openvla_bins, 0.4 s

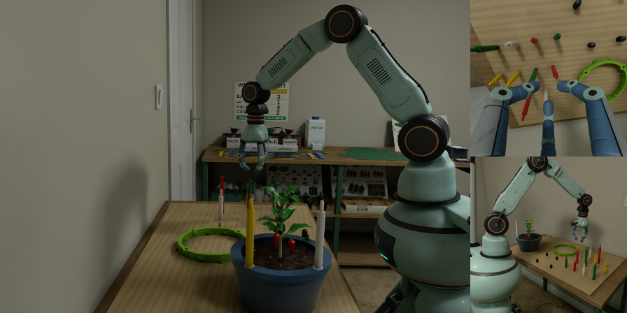R 66 38 1345, -1 99 15, -64 11 -76, 34, tips 0 -25 147, 21 12 146, -22 12 147. Base. Camera 1257, 2 -98 -19

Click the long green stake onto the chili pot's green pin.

120 138 163 133 116 128 61 128 128 128 128 128 128 128 128 128 128 128 128
